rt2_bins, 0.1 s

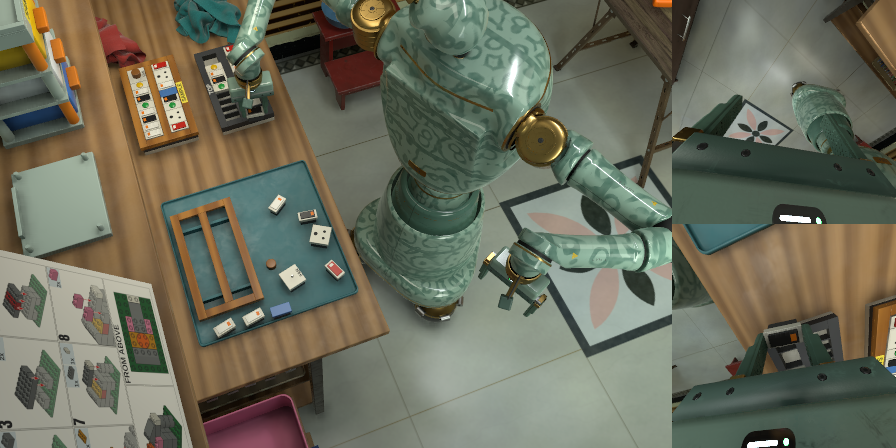R 328 -435 872, 1 0 -100, 86 -52 1, 48. L 329 379 987, 0 0 -100, 0 -100 0, 110. Base. Camera 929 443 2214, -34 -32 -89, -70 72 1

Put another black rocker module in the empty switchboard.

0 118 109 128 128 128 132 170 128 128 128 128 128 128 0 128 128 128
